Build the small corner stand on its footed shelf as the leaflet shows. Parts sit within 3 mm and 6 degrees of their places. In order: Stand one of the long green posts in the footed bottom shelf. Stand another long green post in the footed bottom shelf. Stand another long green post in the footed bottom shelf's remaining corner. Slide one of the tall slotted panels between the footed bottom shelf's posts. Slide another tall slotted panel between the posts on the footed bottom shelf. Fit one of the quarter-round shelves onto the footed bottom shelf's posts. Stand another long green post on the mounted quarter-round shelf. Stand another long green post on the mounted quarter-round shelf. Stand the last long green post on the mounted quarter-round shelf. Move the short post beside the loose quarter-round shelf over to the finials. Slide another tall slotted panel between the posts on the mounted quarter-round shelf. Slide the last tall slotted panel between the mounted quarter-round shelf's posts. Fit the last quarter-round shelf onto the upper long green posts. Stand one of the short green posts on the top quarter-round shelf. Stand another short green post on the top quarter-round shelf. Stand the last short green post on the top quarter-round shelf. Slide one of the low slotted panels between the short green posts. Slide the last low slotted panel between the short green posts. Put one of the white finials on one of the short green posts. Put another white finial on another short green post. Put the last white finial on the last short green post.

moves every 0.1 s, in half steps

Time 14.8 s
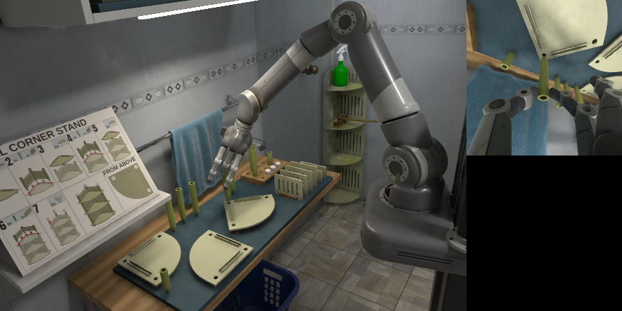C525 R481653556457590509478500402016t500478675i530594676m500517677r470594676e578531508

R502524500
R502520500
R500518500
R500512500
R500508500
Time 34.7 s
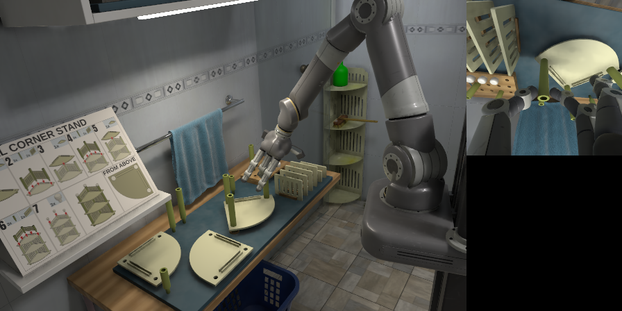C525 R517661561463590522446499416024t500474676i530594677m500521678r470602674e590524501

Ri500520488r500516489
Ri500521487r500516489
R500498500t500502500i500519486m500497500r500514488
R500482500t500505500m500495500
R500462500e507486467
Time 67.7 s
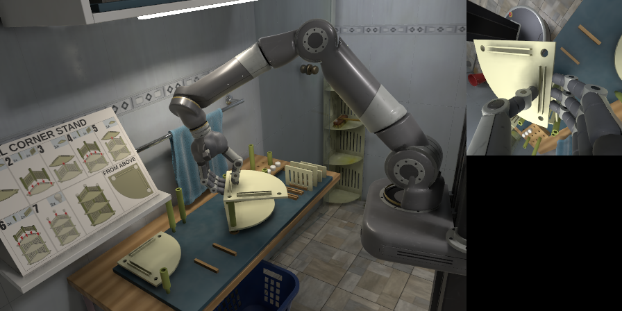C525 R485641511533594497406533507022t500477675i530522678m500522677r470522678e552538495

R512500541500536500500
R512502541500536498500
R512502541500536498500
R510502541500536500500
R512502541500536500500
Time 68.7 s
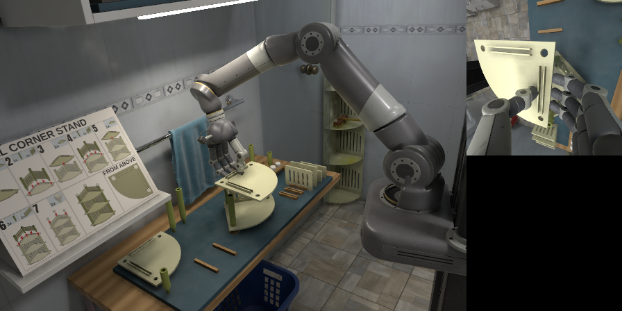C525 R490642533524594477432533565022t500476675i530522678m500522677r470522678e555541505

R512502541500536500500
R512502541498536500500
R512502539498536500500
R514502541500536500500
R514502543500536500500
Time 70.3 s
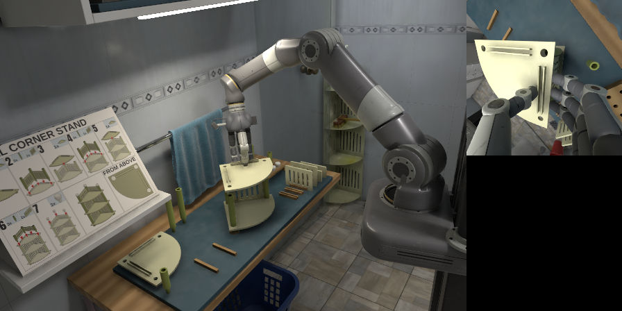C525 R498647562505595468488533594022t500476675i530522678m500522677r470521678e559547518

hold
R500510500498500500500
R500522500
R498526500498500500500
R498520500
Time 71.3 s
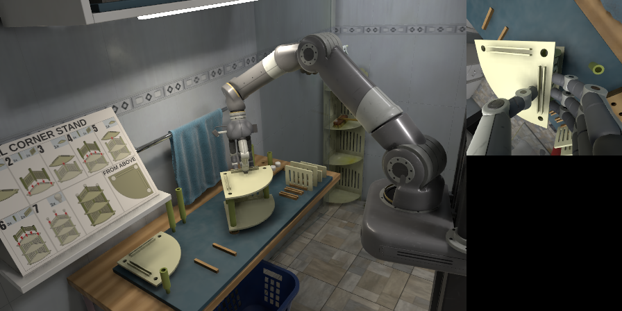C525 R498655562504594466487534593022t500476675i530522678m500522677r470521677e559550521

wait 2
R500500500t500518493m500492498
Rt500514495i500492497m500494498r500492497
Rt500505498i500497499m500498499r500497499
Rt500499500i500501500m500501500r500501500
Rt500498500i500502500m500502500r500502500
Rt500497500i500503500m500503500r500503500
Rt500496500i500504500m500504500r500504500
Rt500494500i500505500m500505500r500505500
Rt500496500
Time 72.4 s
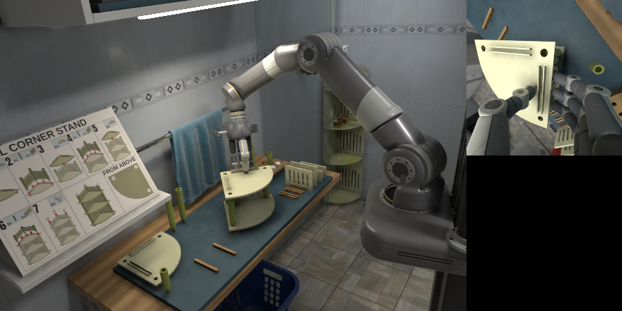C525 R498655562504594466487534593034t500470675i530528678m500527678r470527678e559550521

Ri500503500r500503500
hold
Rm500501500
hold
Rt500499500
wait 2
R500482500
R500464500
R500456500
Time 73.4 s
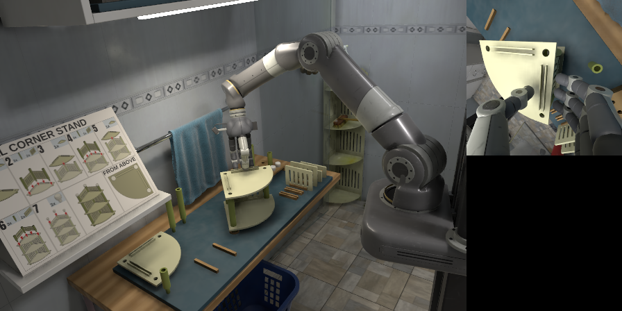C525 R498651562504594466487534593038t500468676i530530678m500529678r470529678e559549520

R500462500
R500478500
R500494500500500498500
hold
hold
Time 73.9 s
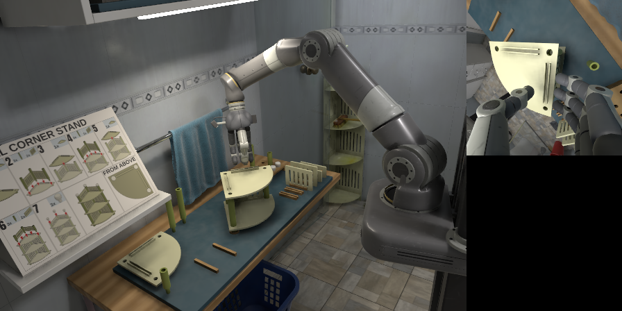C525 R498646562504594466488534593038t500468676i530530678m500529678r470529678e560547519

Ri500501500r500501501
Rt500491504i500513503m500509503r500515504
Rt500472507i500545503m500528506r500544504
Rt500451504i500568495m500548503r500568495
Rt500451498i500571483m500549497r500570482
Rt500463494i500547481m500535494
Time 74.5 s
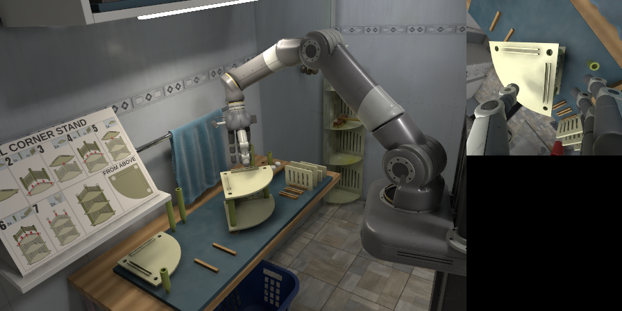C525 R498646562504594466488534593121t500428682i530594677m500573683r470593677e560547519

Ri500521488r500523487
Rt500490496i500514490r500515489
Rt500494498i500511491r500511491
R498498496500498500500t500501499m500496500
R491488485502490500500t500510499m500488500
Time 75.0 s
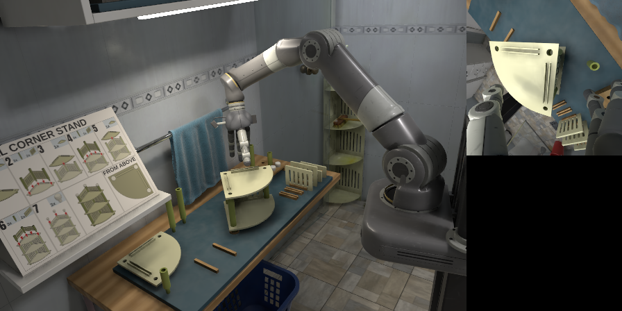C525 R498646561504594466487534593152t500408676i530623658m500589678r470623658e560547519

R484482473504480498500m500488500
R481486468504470496500t500510499m500489500
R481494470504464496500t500508500m500489500
R484498473506464497500t500508500m500489500
R486500477506464497500t500507500m500489500
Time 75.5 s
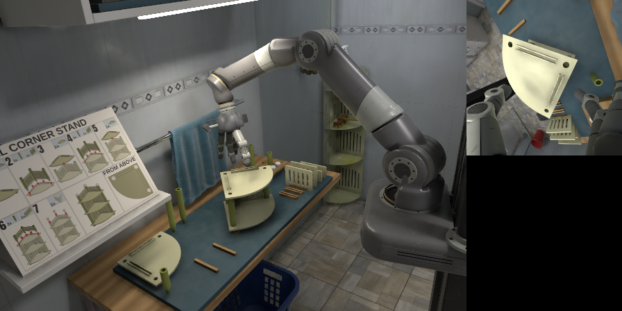C525 R493643554515595473463531587123t500424676i530625657m500570678r470624657e556546514

R486500477506464497500t500507500m500489500
R486502477506462497500t500507500m500489500
R486502477506462497500t500508500m500489500
R486502477506464497500t500508500m500489500
R484502479506464497500t500509500m500488500
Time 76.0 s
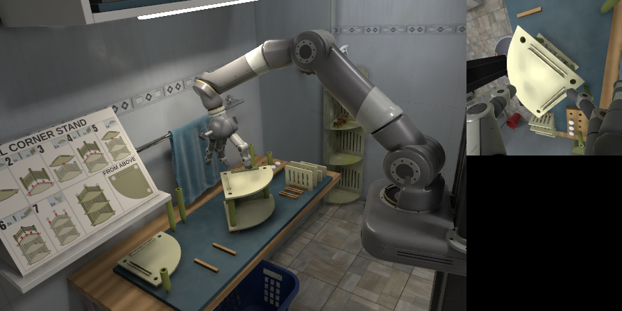C525 R490644548525596485435528571096t500434676i530625657m500553678r470624657e552546509

R484502479508464499500t500509500m500488500
R482502480508464501500t500510500m500488500
R482500482506464501500t500510500m500488500
R480502484506462499500t500509500m500488500
R480502484506464501500t500509500m500488500
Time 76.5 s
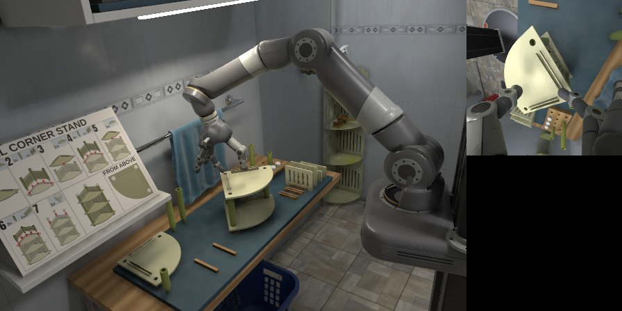C525 R485644544527596500414524545066t500446676i530625657m500536678r470624657e550544503

R479502486506464501500t500511500m500494500
R481500488506464501500t500511500m500495500
R479502488506464503500t500512500m500498500
R479502490506462503500t500513500
R477500490506462503500t500509499
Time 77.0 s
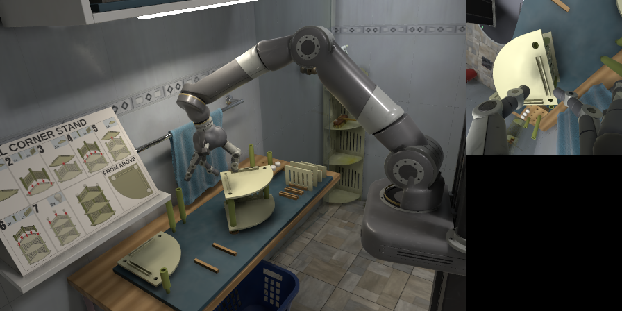C525 R480645541523596513404521517045t500460677i530625657m500528678r470624657e550542499

R477500492506464503500t500505498i500498502m500492497r500498502e508492495
R479502492504464504500t500504500i500501500m500500499r500501500
R479502494505464506500t500505499i500499501m500494498r500499501
R477502494505464506500t500510498i500495504m500489497r500494505
R478500496505464506500t500502500i500499500m500503501r500500499
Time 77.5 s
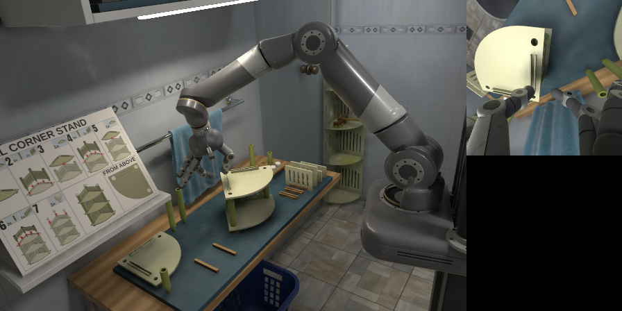C525 R473645539513596524403517483031t500469676i530623658m500523677r470623659e552539497

R478500498503464506500i500505496
R478500498503464506500i500509492r500509492
R478502498503462506500m500504501
R478502498503462508500i500503497r500505496
R480502498503464508500r500504497
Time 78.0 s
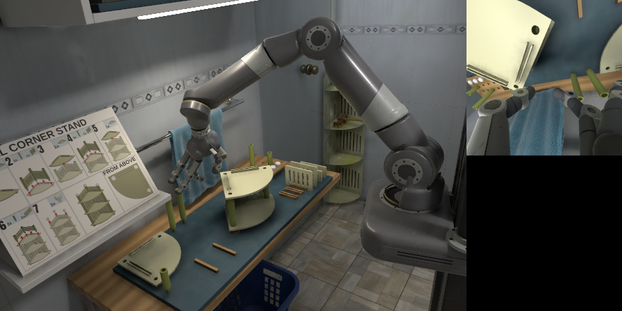C525 R466646538497596529416513448033t500470676i530624657m500527678r470623658e555537498

R478500500501464508500r500501498
R478502500501464506500i500503497
R478502502501464506500r500501499
R478502502501462508500r500503497
R478500502499464508500r500503497
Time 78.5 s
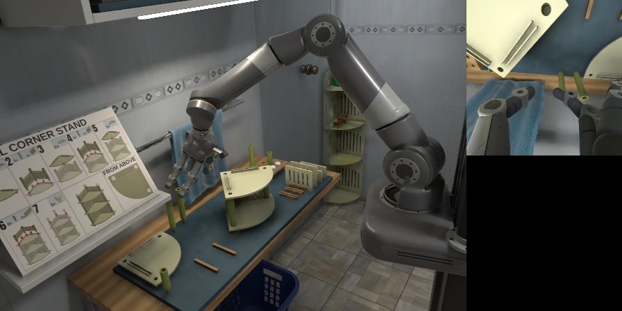C525 R459646538481595527439510422034t500470676i530622659m500527678r470622660e559537501

R478500502499464506500r500504496
R478502502499464506500
R478502502499464508500r500505496
R478502504497462508500
R478504504497462506500
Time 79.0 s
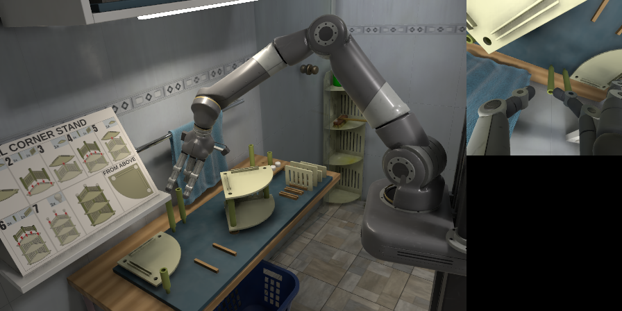C525 R453646538469593518466506406034t500470676i530623659m500527678r470623659e562539510

R476504504497464506500
R476504502497464506500
R476502504497464506500
R474506504495464507500e505546558
R468508503495464507500e499554556
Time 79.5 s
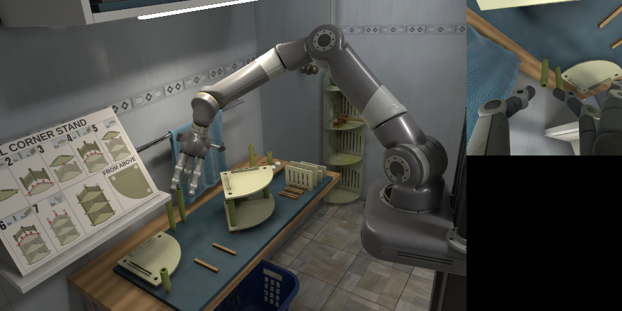C525 R446648539460592500504502400034t500470676i530623659m500527678r470625657e564548523

R466516503496470504500
R468520501496478502500
R480514500498488502500
R494506501500496502500
hold
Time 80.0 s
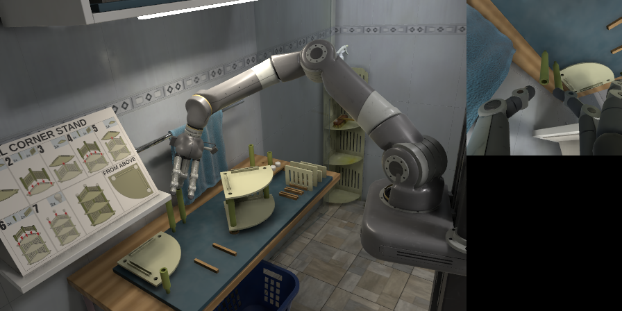C525 R439651539459591491521500402034t500470676i530623659m500527678r470625657e561558530

hold
R498516500
R498532500t500504500i500502498m500496500
R498536500t500502500m500497500r500499501
R500530500t500505499i500499501m500492498r500496503
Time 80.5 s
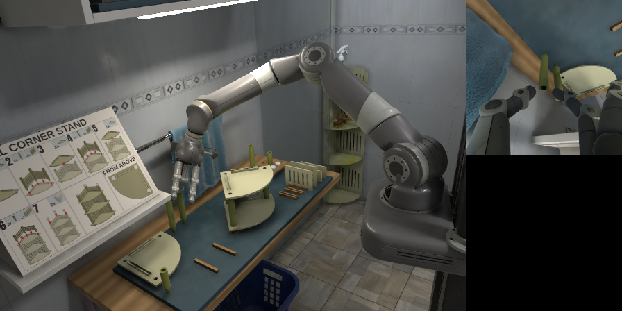C525 R439656539459591491521500402031t500472676i530622659m500526678r470625657e560560531

R502526500t500501500i500503497m500499500r500499500
R502524500t500503499i500502498m500496499r500499501
R500516500500498500500t500501500i500503497m500501501r500503498
Rt500502500m500498500r500501500
Rt500504499i500500499m500494498r500497503
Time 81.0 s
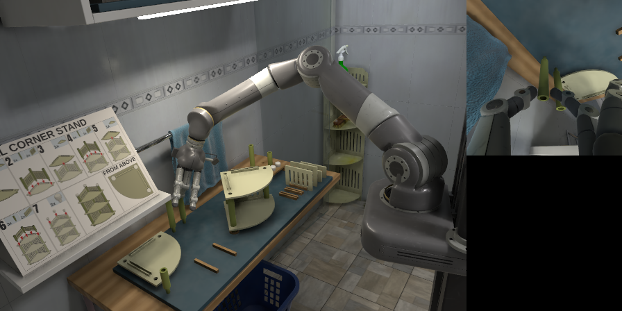C525 R439662539459591491522500402024t500475675i530621661m500522677r470625657e559562532

Rt500500501i500504496m500499500r500500499
Rt500502500i500503498m500496499r500499501
Rt500499500i500506494m500502501r500502498
Rt500502500i500504496m500497500r500499501
Rt500505498i500497502m500493498r500495504
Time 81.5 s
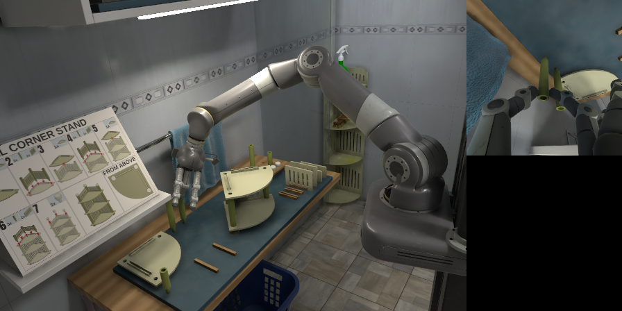C525 R439662539459591491522500402020t500476675i530622659m500519677r470622659e559562532

Rt500507498i500492506m500490497r500493506
R500496500r500493506
R500486500t500506498i500492506r500494504
R500472500i500492505r500495504
R502466500i500492505r500495503
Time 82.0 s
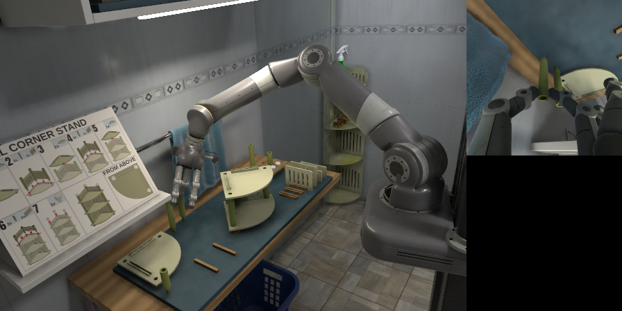C525 R439659539459591491522500402016t500478675i530612666m500517677r470611668e559561531

R502466500i500492505r500494504
R500480502i500492505
Ri500493504r500495503
R500500500i500492504m500491497
Ri500493504
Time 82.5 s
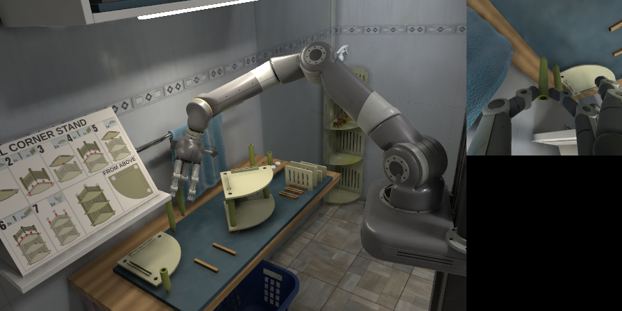C525 R439654539459591491522500402016t500478675i530601673m500517677r470604673e560559530

hold
Ri500496502r500498501
R506488503500502500500
R521464508500504500500t500505499m500493498
R540444517500506500500r500498501
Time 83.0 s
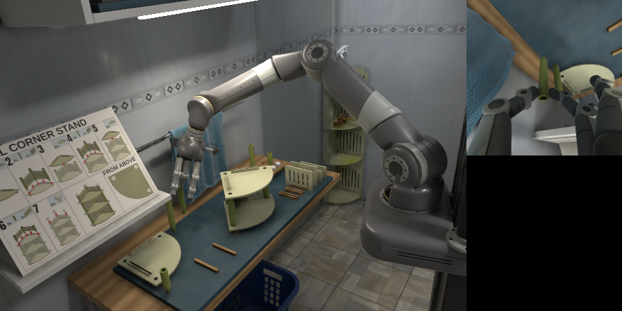C525 R441651540459591492520500402016t500478675i530594676m500517677r470602674e563557530

R556436523498510500500
R565434526498514500500
R569434528498514498500r500498501
R569436528498514498500
R569438528498514498500
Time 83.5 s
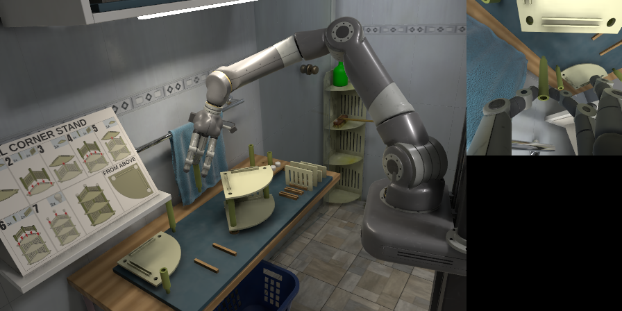C525 R459633547458590496508499400016t500478675i530594676m500517677r470599675e579542525

R571438530498514498500
R573438530498514500500
R569446528498512500500
R563456527498508498500
R548472520498506498500e535486489
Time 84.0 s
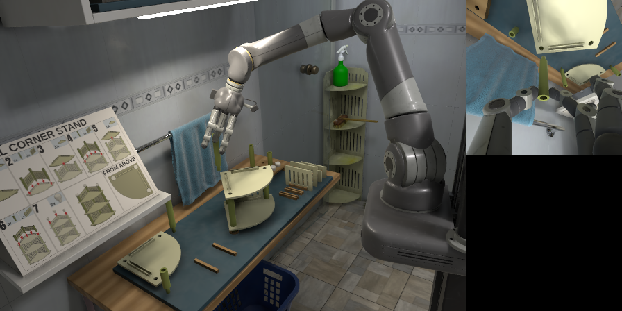C525 R477618555457590500497498400016t500478675i530594676m500517677r470599675e595532516

R525490512
R509502505
hold
hold
R502498500
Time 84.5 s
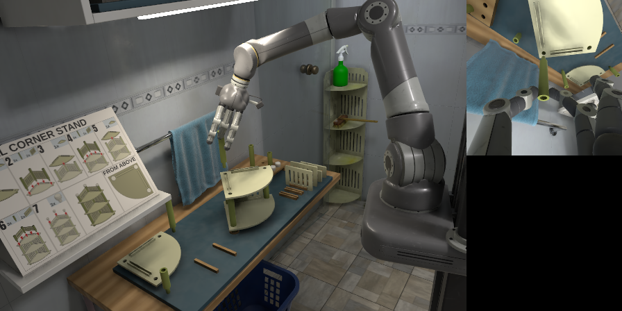C525 R481617556457590500495498400016t500478675i530594676m500517677r470599675e598532516

hold
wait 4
R500506500
R500514500
R498522500
R498526500
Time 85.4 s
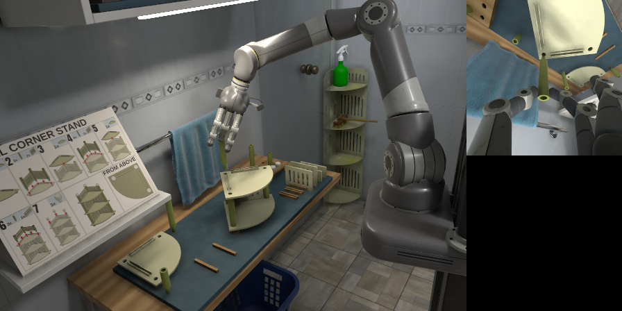C525 R481619556458591500495498400016t500478675i530594676m500517677r470599675e597532517

R500526500
R500524500
R500520500
R500518500
R502512500
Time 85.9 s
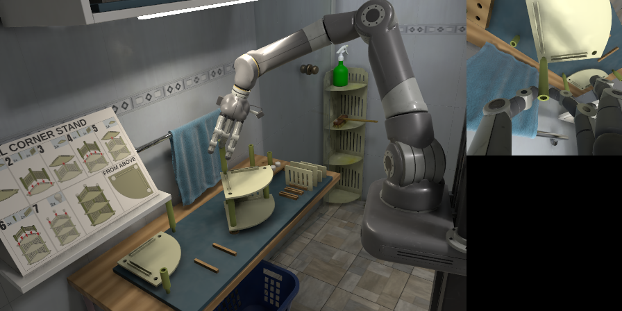C525 R481626556458591500496498400016t500478675i530594676m500517677r470599675e597534519

R502508500
hold
hold
hold
R500508500
